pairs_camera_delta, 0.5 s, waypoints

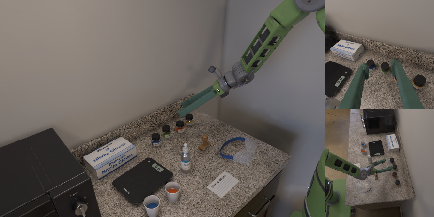R 104 0 1158, -72 47 51, 28 -47 84, 70. Camera 783, -5 -86 -50

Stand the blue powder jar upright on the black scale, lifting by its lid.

position x=-126 y=+106 z=+34 rotation rx=-0.2 ry=-5.2 rz=-13.1
